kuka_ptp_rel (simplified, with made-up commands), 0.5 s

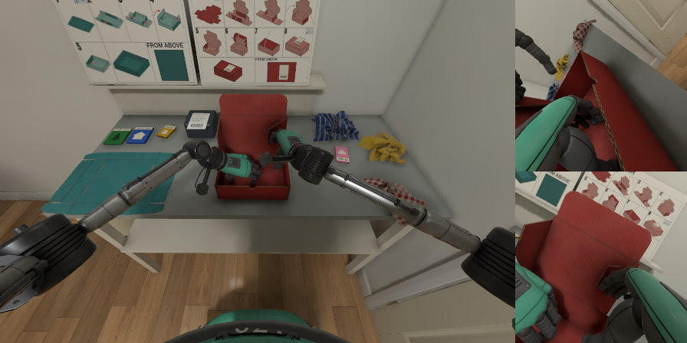R joints 42 39 -59 109 2 -53 71, 556 -53 937, 40 24 -88, 91 5 42, 71, tips 16 4 124, 21 90 125, 4 90 126, -12 90 122, -28 92 108. L joints 45 28 -53 76 75 -53 -71, 544 53 818, 33 -3 -94, 1 100 -3, 61, tips 13 -10 124, 20 -84 125, 4 -87 126, -13 -88 122, -28 -90 109. Torso joints 308. Base. Head 0 45. Camera 106 0 1361, 66 0 -75, 0 -100 0

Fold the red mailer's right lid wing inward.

R: PTP_REL {A1 3.90, A2 17.82, A3 -2.90, A4 14.50, A5 22.03, A6 0.73, A7 -16.81}
R: GRIP(70.3)
R: SET_index({index_x -0.2, index_y -1.2, index_z 0.0})
R: SET_middle({middle_x -0.1, middle_y -0.3, middle_z -1.1})
L: PTP_REL {A1 1.01, A2 2.05, A3 0.49, A4 5.13, A5 -0.93, A6 -2.36, A7 4.33}
L: GRIP(87.0)
L: SET_thumb({thumb_x 1.2, thumb_y 8.0, thumb_z -0.1})
L: SET_index({index_x 1.6, index_y -7.1, index_z 0.0})
L: SET_middle({middle_x 0.0, middle_y -3.5, middle_z -0.2})
L: SET_ring({ring_x 0.0, ring_y -2.2, ring_z 0.0})
L: SET_little({little_x -0.1, little_y -2.1, little_z -0.6})
SET_torso({t1 1.6})
